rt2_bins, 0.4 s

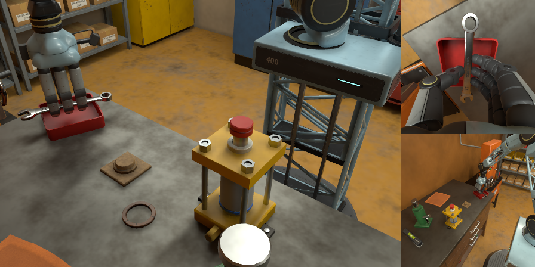R 608 -362 953, 1 2 -100, 45 89 2, 12, tips 0 -20 175, 30 15 178, 0 15 178, -30 16 178. Base. Camera 1010 342 1398, -65 -49 -58, -61 79 0

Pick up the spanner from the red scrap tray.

0 128 128 132 128 128 128 255 128 128 128 128 128 128 128 128 128 128 128 128 128 128 128
